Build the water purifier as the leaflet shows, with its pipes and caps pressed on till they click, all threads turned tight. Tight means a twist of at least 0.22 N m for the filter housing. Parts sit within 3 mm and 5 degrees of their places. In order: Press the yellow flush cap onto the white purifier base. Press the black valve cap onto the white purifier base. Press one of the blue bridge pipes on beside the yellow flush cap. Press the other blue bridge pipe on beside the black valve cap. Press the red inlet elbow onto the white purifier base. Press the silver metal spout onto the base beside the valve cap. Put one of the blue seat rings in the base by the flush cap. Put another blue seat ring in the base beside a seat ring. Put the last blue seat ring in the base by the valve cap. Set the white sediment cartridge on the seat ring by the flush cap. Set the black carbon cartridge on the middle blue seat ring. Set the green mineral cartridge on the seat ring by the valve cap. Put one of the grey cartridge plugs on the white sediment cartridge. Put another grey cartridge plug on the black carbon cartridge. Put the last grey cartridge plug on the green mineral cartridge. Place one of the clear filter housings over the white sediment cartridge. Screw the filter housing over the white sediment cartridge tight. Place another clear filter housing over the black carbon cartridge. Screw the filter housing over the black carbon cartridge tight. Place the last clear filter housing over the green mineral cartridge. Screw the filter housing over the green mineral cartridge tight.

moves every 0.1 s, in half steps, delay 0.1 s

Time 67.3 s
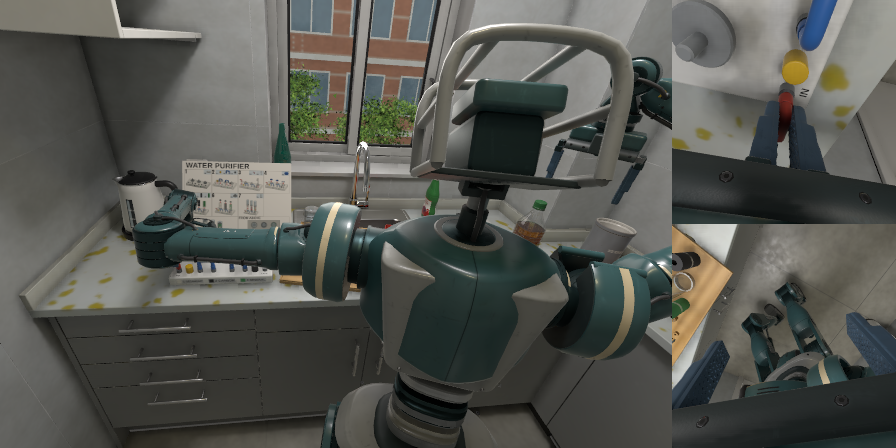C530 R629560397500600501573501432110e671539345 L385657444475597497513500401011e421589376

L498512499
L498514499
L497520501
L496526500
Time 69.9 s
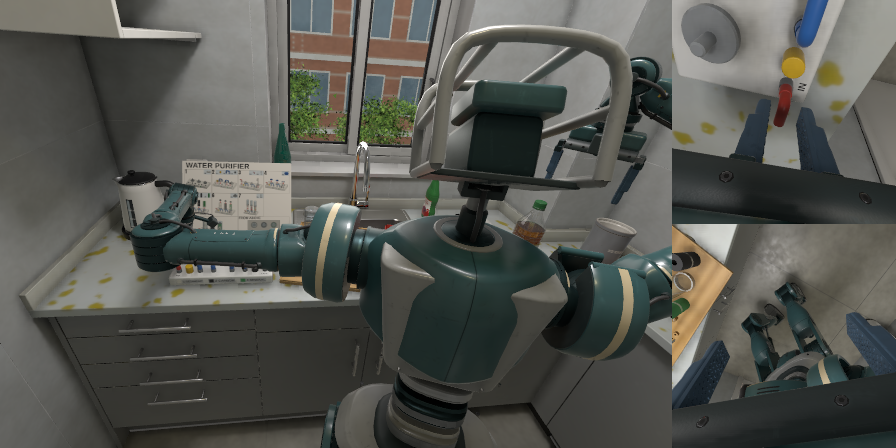C530 R629560397500600501573501432110e671539345 L389648444476597498510500401026e421589373

L587454505496530495500e500500484
L597470504494534494500e500506491
L601480504495534493500
L601486504495534493500
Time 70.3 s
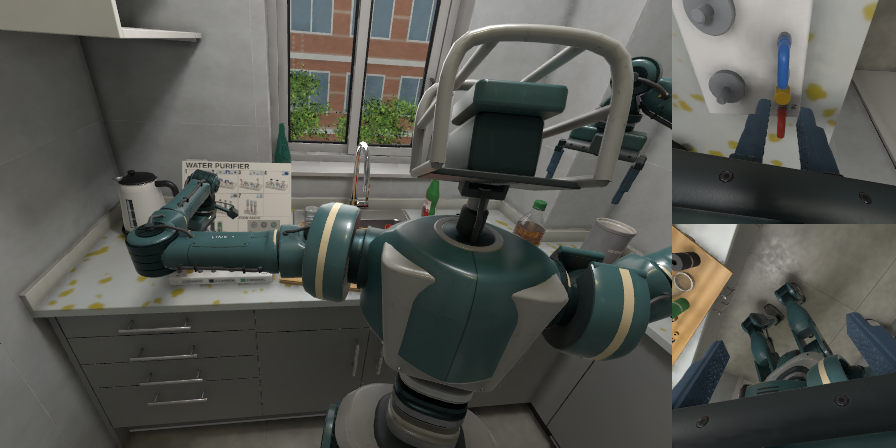C530 R629560397500600501573501432110e671539345 L411640445480598501484497401026e421590371

L599488503494536494500
L603490505494536494500
L605490505494536494500
L605490505497538494500
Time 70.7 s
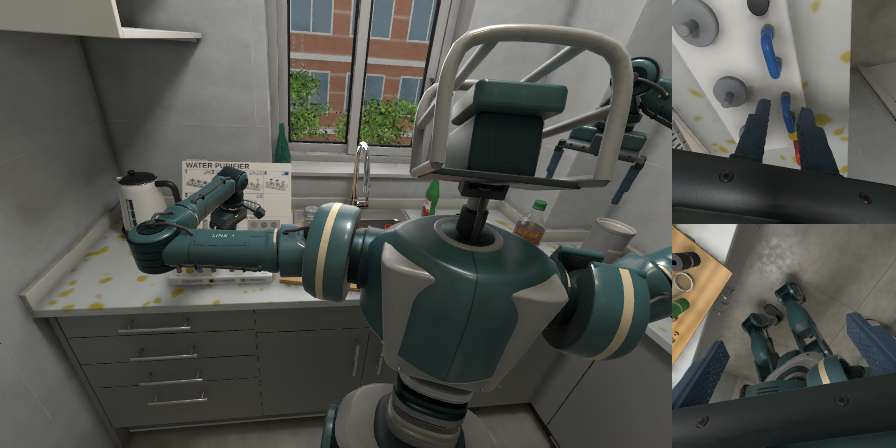C530 R629560397500600501573501432110e671539345 L430638447483598502461495408026e421588374

L603490505497538494500
L601490504497536494500
L603488505498536495500
L603488505498536495500
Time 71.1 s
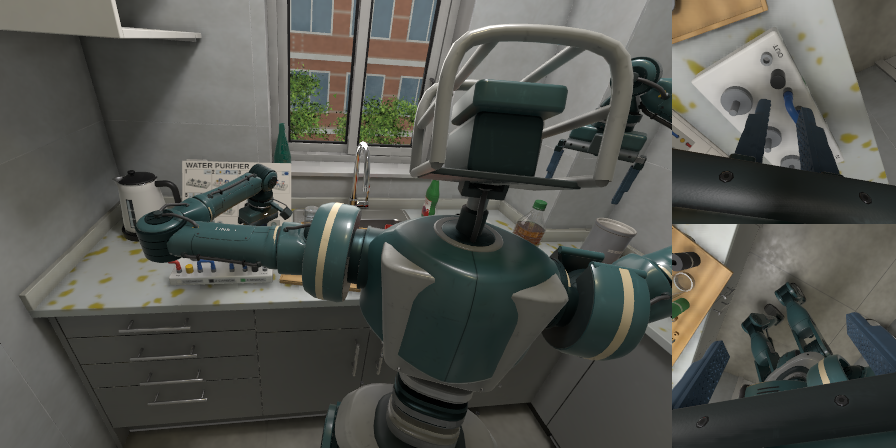C530 R629560397500600501573501432110e671539345 L455635448488599505435496424026e421587382

L603490505498536496500
L603490505499536497500
L603490505500536496500
L603488505500538496500
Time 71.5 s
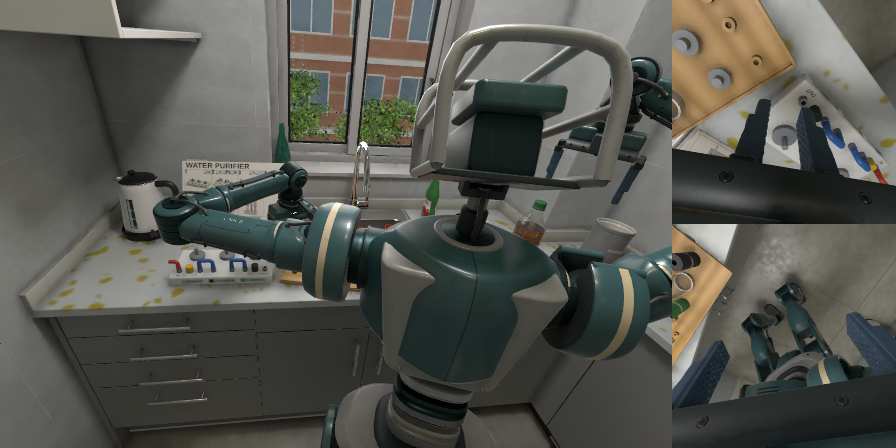C530 R629560397500600501573501432110e671539345 L477633450492599507417497444026e425585396

L601488504499538497500e531484575
L601490504499536497500e539480577
L603488505500536496500e545480578
L603488505502536497500e552480578
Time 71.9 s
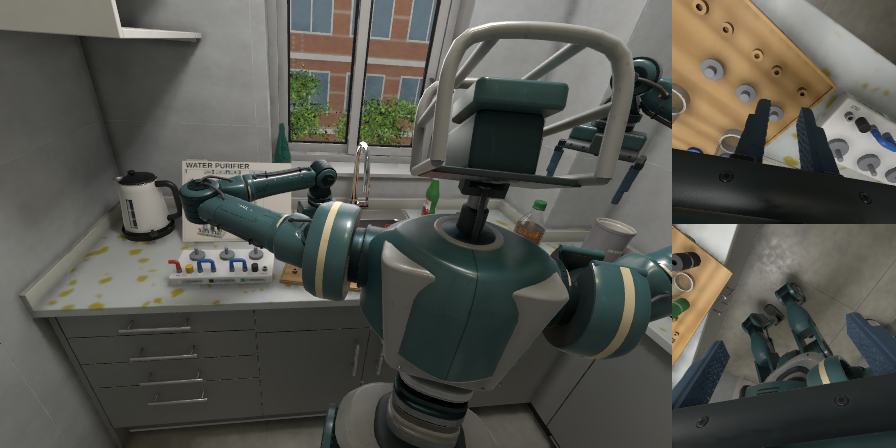C530 R629560397500600501573501432110e671539345 L499630451496600509405499469026e433582413

L603488505502536497500
L600490506502536497500
L600492506502536497500
L598496505503536499500
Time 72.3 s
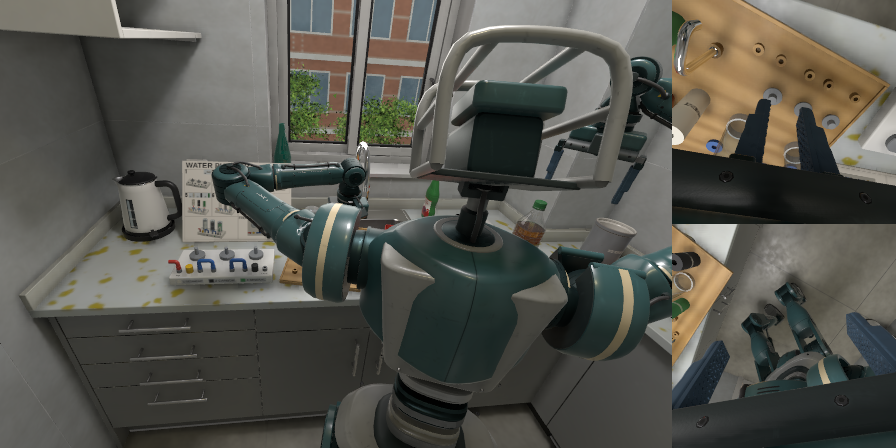C530 R629560397500600501573501432110e671539345 L520629453500599511400500495026e446578428

L601500504503536499500
L597506504504534498500
L574518503504526498500
L549528503503518499500e542506524
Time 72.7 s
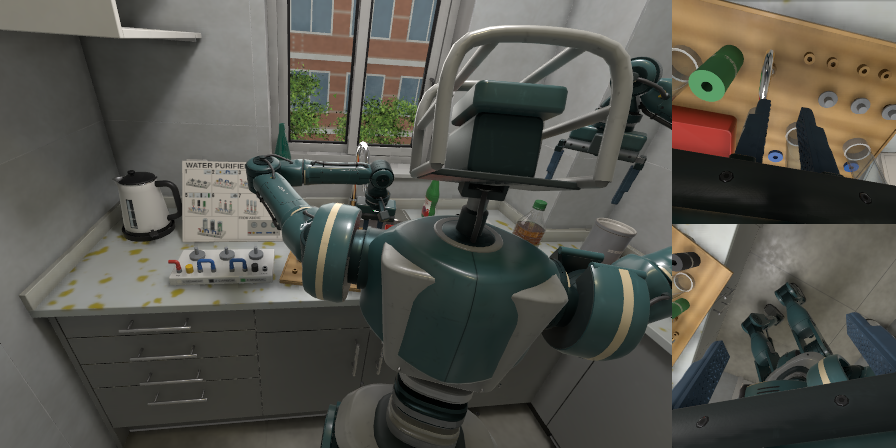C530 R629560397500600501573501432110e671539345 L538631453503599513401500517026e462578440

L524520502e519500511
hold
L500500500501500498500
hold
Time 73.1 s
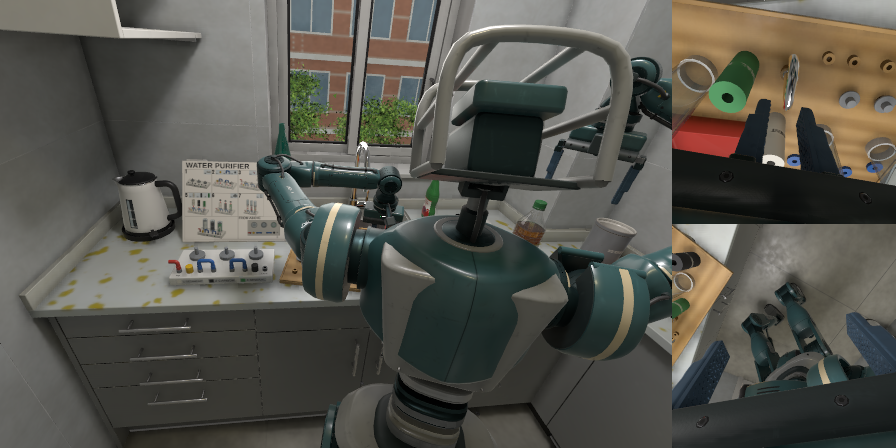C530 R629560397500600501573501432110e671539345 L540633454503599514402501519026e464578441

L497500501
L497502505500494500500
L496508507500488500500
L496520507500488500500
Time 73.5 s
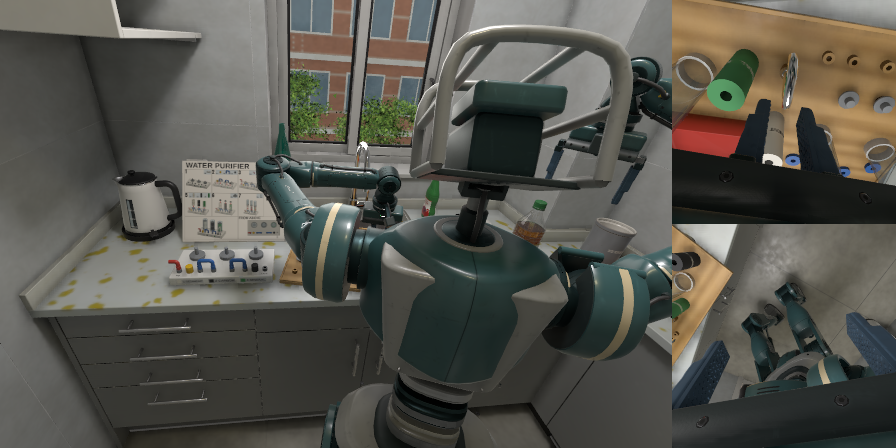C530 R629560397500600501573501432110e671539345 L540633454503599514401501515026e464578441

L498530508498490499500
L500542509
L502550508
L503554506
